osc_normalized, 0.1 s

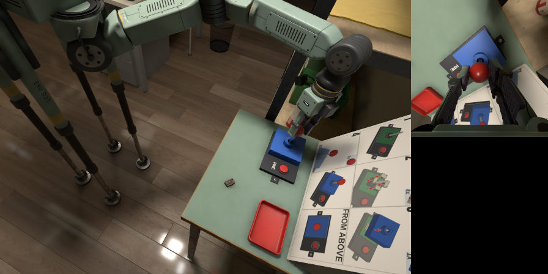R 832 163 124, 0 -1 -100, 56 83 0, 33. Base. Camera 757 -349 617, -23 55 -80, 87 49 8

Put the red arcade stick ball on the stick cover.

[-0.001, 0.001, -0.003, 0.000, 0.000, 0.000, 1.00, 0.000, 0.000, 0.000]
